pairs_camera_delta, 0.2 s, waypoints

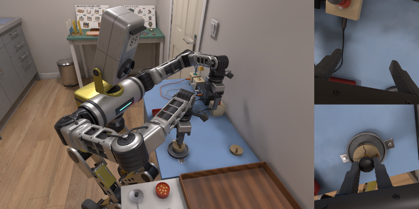R 96 147 804, -3 81 58, 9 58 -81, 28. L 268 -14 942, -3 81 58, 19 58 -79, 90. Base. Camera 663, 3 -81 -58

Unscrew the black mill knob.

R: position x=+0 y=+0 z=+0 rotation rx=+0.0 ry=+0.1 rz=+0.1 grip=+14 | L: position x=+0 y=+0 z=+0 | base forward=+0 left=+0 turn_left=+0.0
